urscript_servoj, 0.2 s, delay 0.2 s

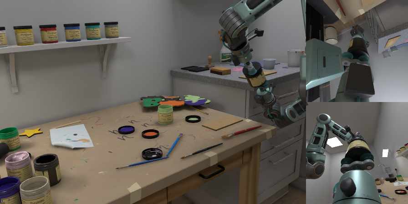R joints 54 17 83 112 -51 -26 60, 375 103 199, 1 61 79, 100 -1 0, 0. L joints 170 -9 -24 129 -68 -40 75, 379 145 247, -1 -61 -79, 77 -51 39, 40. Torso joints 501. Camera -271 1084 443, 79 -55 -27, -59 -81 -5
servoj([0.9463, 0.3041, 1.4516, 1.9563, -0.8846, -0.4495, 1.0548]) # right
rq_move(255) # right
servoj([2.9687, -0.1554, -0.4246, 2.2473, -1.1927, -0.6964, 1.3098]) # left
rq_move(0) # left
set_torso([0.501])

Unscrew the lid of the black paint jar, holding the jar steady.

servoj([0.9522, 0.3014, 1.4513, 1.9491, -0.8807, -0.4594, 1.0583]) # right
servoj([2.9622, -0.1914, -0.4755, 2.2592, -1.2504, -0.7019, 1.3073]) # left
